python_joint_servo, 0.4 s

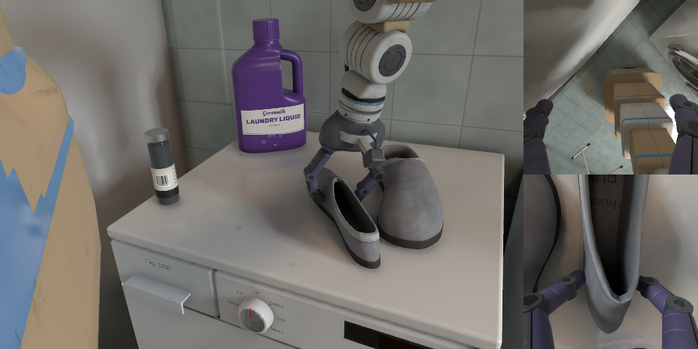R joints 70 72 -92 82 -54 0 21, 389 -518 38, 23 9 -97, 19 97 14, 42, tips 0 -35 146, 0 23 146. L joints 115 12 -118 84 -70 26 -110, 441 172 216, 0 0 -100, 0 -100 0, 126, tips 0 75 146, 0 -74 147. Torso joints 561. Camera -128 -239 362, 86 -26 -43, -32 -95 -6
right.servo_j([1.226, 1.260, -1.610, 1.427, -0.937, 0.000, 0.365])
right.gripper.move(0.042)
right.move_thumb(0.000, -0.035, 0.146)
right.move_index(0.000, 0.023, 0.146)
left.servo_j([2.014, 0.218, -2.068, 1.461, -1.222, 0.461, -1.923])
left.gripper.move(0.126)
left.move_thumb(0.000, 0.075, 0.146)
left.move_index(0.000, -0.074, 0.147)
torso.move(0.561)

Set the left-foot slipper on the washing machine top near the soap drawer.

right.servo_j([1.223, 1.260, -1.610, 1.428, -0.933, 0.000, 0.365])
right.gripper.move(0.094)
right.move_thumb(0.000, -0.055, 0.146)
right.move_index(0.000, 0.053, 0.146)
